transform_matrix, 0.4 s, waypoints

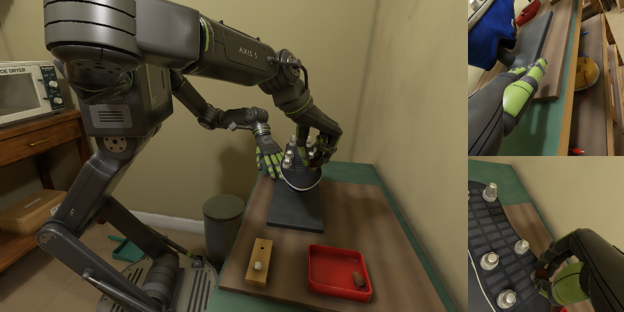R 511 -235 168, 0 0 -100, 94 34 0, 8, tips 15 35 124, 25 60 126, 6 57 124, -10 42 56, -22 42 51. L 431 38 -3, 5 -15 -99, -31 94 -16, 28, tips 56 -104 74, 26 -141 100, 4 -153 102, -18 -145 97, -40 -123 85. Base. Camera 364 -771 400, -5 92 -38, 100 5 -2
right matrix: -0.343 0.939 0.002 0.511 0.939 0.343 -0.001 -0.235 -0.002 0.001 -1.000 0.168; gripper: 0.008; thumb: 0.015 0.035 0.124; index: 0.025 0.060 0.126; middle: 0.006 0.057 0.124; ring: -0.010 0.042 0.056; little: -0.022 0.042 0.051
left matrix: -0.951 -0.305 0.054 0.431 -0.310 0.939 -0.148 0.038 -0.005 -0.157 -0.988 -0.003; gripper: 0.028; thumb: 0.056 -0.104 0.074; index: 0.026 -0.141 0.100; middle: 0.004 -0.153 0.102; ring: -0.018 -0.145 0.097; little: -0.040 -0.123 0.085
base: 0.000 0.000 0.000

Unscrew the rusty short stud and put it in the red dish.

right matrix: -0.796 0.605 0.000 0.513 0.605 0.796 0.002 -0.234 0.001 0.001 -1.000 0.169; gripper: 0.000; thumb: 0.016 0.044 0.121; index: 0.022 0.051 0.123; middle: 0.007 0.056 0.123; ring: -0.010 0.043 0.056
left matrix: -0.952 -0.307 0.015 0.427 -0.307 0.948 -0.082 0.042 0.011 -0.083 -0.997 -0.016; gripper: 0.012; thumb: 0.056 -0.103 0.074; index: 0.026 -0.143 0.097; middle: 0.005 -0.129 0.121
